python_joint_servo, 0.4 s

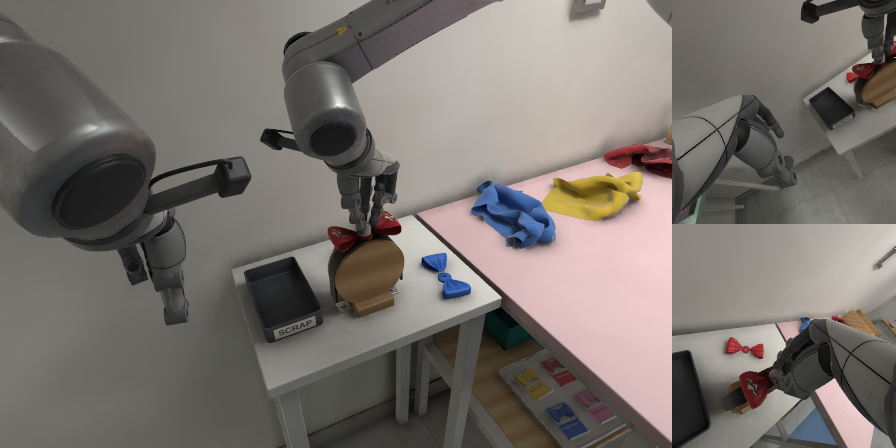R joints 124 38 -113 94 -83 86 -51, 599 -101 170, 0 0 -100, 50 -87 0, 7, tips 16 37 134, 26 60 135, 7 60 136, -11 46 63. L joints 76 71 -39 126 -102 95 -116, 502 180 239, 0 0 -100, -100 8 0, 19, tips 16 -26 123, 17 -76 123, 7 -47 80, -11 -43 72. Torso joints 575. Base. Camera 145 166 520, 75 -36 -56, -48 -88 -7
right.servo_j([2.156, 0.667, -1.977, 1.636, -1.443, 1.502, -0.884])
right.gripper.move(0.007)
right.move_thumb(0.016, 0.037, 0.134)
right.move_index(0.026, 0.060, 0.135)
right.move_middle(0.007, 0.060, 0.136)
right.move_ring(-0.011, 0.046, 0.063)
left.servo_j([1.321, 1.239, -0.673, 2.195, -1.783, 1.665, -2.021])
left.gripper.move(0.019)
left.move_thumb(0.016, -0.026, 0.123)
left.move_index(0.017, -0.076, 0.123)
left.move_middle(0.007, -0.047, 0.080)
left.move_ring(-0.011, -0.043, 0.072)
torso.move(0.575)
base.move(0.000, 0.000, 0.000)

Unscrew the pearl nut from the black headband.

right.servo_j([2.130, 0.904, -1.913, 1.887, -1.742, 1.088, -1.516])
right.gripper.move(0.000)
right.move_thumb(0.015, 0.048, 0.130)
right.move_index(0.025, 0.054, 0.133)
right.move_middle(0.006, 0.052, 0.131)
right.move_ring(-0.011, 0.046, 0.062)
left.servo_j([1.321, 1.239, -0.674, 2.194, -1.784, 1.665, -2.021])
left.move_middle(0.007, -0.047, 0.081)
base.move(0.000, 0.000, 0.001)
